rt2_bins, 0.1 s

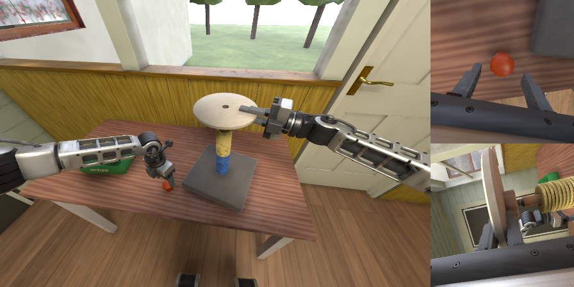R 499 -56 366, 36 93 -1, 0 -1 -100, 14. L 431 232 75, 0 0 -100, -48 -88 0, 66. Base. Head 3 44. Camera 122 5 601, 71 4 -70, 6 -100 0

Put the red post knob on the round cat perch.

0 127 128 119 128 128 128 255 129 128 117 128 128 128 101 128 128 128 128 128
